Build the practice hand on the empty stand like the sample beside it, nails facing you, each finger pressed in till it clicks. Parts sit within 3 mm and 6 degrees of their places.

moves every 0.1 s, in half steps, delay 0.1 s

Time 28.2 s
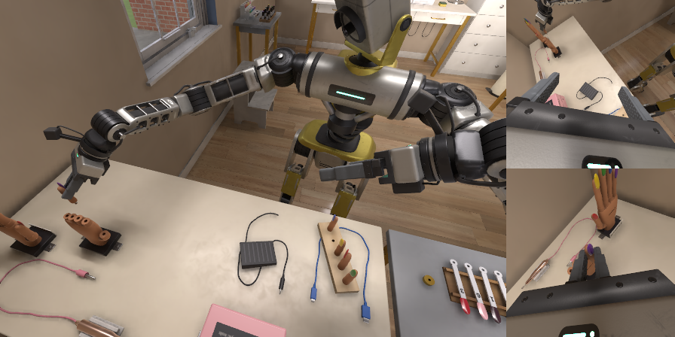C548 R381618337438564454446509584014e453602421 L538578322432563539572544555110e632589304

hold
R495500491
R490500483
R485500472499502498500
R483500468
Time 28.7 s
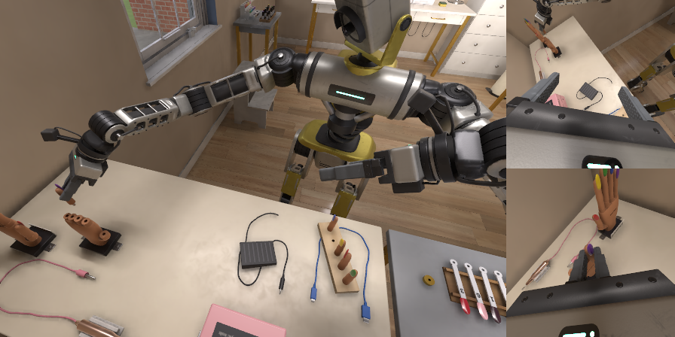C548 R380618336439564454446509584014e453601418 L538578322432563539572544555110e632589304

R486504473
R491508485502500499500
R496512493
R499516498
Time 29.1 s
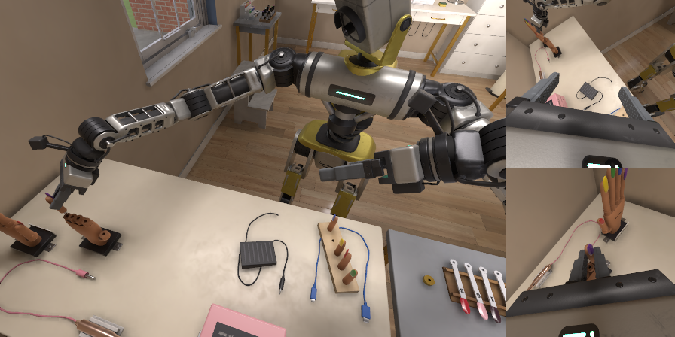C548 R377619330439565455447509584014e455599410 L538578322432563539572544555110e632589304

R500520500
R500520500
R500516500
R500512500
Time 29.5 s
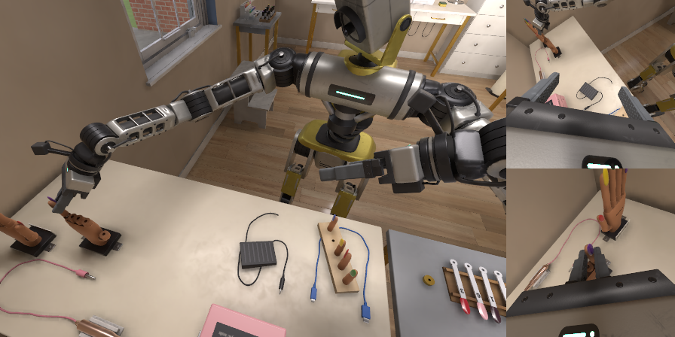C548 R377623330439565455447509584014e455600410 L538578322432563539572544555110e632589304

hold
hold
hold
R500510500
R500514500
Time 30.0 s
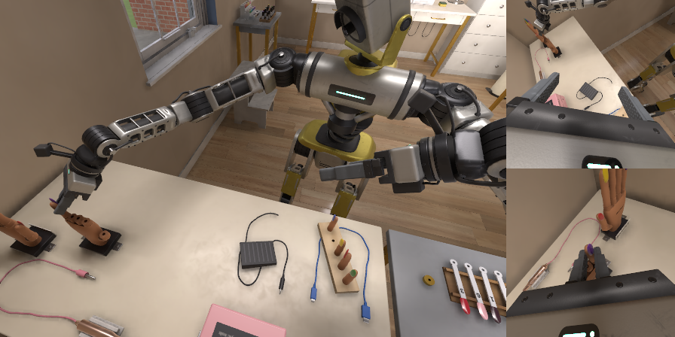C548 R377624330439565454447509584014e455601410 L539578322432562539572544555110e632589304

R498522501
R497530499
R497534499
hold
